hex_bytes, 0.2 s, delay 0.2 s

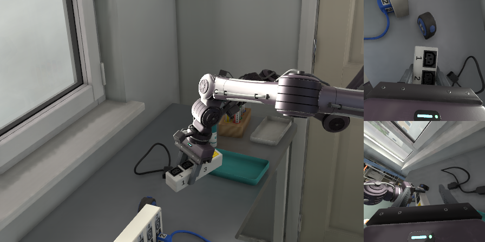R 39 710 1415, -82 27 -51, -21 68 70, 75. L -22 814 1249, -32 95 -4, -63 -18 76, 50. Camera 1690, -2 45 89, 100 4 0

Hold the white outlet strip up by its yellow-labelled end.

7DC7BB81E80080080050B81F8C77D56E37386D4A34
